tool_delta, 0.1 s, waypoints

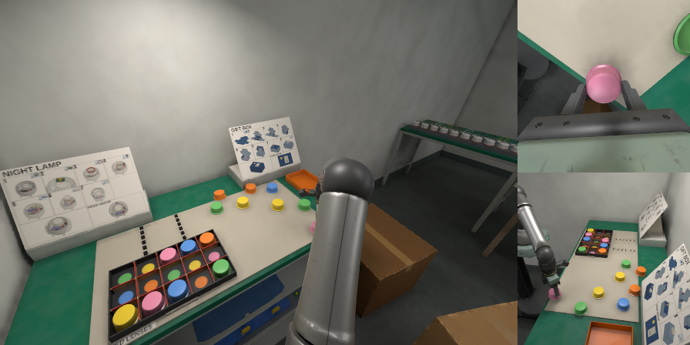R 257 650 651, 0 100 0, 24 0 97, 58. Base. Camera 708, 0 52 86, 100 0 0

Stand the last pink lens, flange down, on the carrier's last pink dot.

R533481458500500501492 B500500500
